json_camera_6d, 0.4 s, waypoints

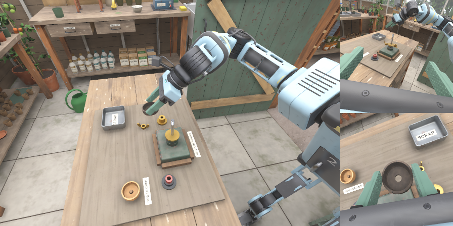R -67 -27 582, -68 56 47, -8 -69 72, 52. L 308 244 200, -57 -54 62, 82 -40 41, 110. Base. Camera 604, 1 -70 -71
{"right": {"position": [-0.067, -0.027, 0.582], "rotation": [-0.732, -0.449, -0.512, -0.076, -0.693, 0.717], "gripper": 0.052}, "left": {"position": [0.308, 0.244, 0.200], "rotation": [-0.033, -0.742, -0.669, 0.820, -0.403, 0.406], "gripper": 0.110}, "base": [0.000, 0.000, 0.000]}

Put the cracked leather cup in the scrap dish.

{"right": {"position": [-0.201, -0.043, 0.670], "rotation": [-0.731, -0.468, -0.496, -0.042, -0.695, 0.717], "gripper": 0.049}, "left": {"position": [0.308, 0.244, 0.200], "rotation": [-0.033, -0.742, -0.669, 0.820, -0.403, 0.407], "gripper": 0.110}, "base": [0.000, 0.000, 0.000]}
